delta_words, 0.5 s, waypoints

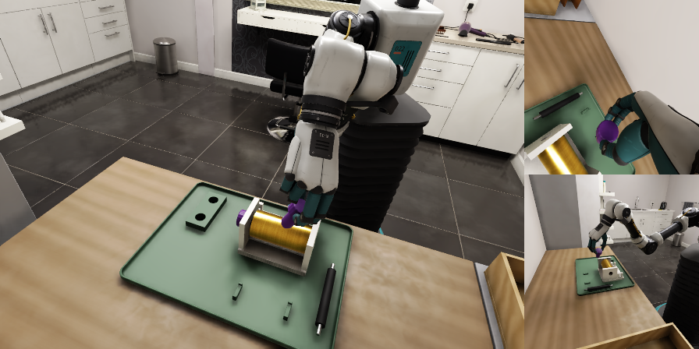R 90 340 365, -19 98 11, 1 12 -99, 29, tips 14 25 124, 24 69 125, 6 69 125, -10 43 56, -22 42 51. Base. Camera 538, 4 61 79, 100 -7 0

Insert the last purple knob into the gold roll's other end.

R right 62 down 31 away 3 tipaway 6 cw 4 tipleft 29 close 15t502521494i498488497m500490496r500500500l501499501 B500500500
